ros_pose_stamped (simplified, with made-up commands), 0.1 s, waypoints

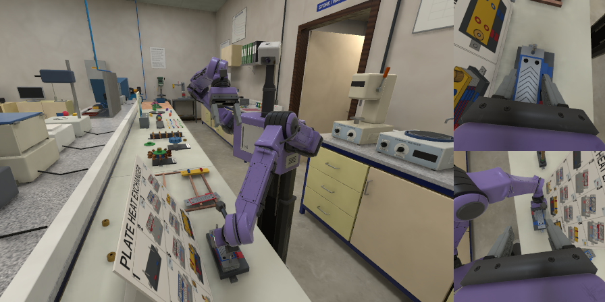R 429 131 1370, 22 55 -81, 93 -37 0, 67. L 522 219 982, -23 -61 -76, -93 37 -1, 51. Base. Camera 887 649 1505, -62 -71 -33, -76 66 2
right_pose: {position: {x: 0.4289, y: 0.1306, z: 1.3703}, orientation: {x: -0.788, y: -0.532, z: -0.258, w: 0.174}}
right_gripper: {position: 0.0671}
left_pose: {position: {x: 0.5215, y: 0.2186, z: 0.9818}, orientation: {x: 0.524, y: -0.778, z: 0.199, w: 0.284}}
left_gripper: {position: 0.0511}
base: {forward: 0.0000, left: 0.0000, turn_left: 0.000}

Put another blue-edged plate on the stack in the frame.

right_pose: {position: {x: 0.4291, y: 0.1309, z: 1.3701}, orientation: {x: -0.786, y: -0.535, z: -0.255, w: 0.175}}
left_pose: {position: {x: 0.5212, y: 0.2187, z: 0.9808}, orientation: {x: 0.523, y: -0.778, z: 0.201, w: 0.284}}
left_gripper: {position: 0.0411}
base: {forward: 0.0007, left: 0.0000, turn_left: -0.001}
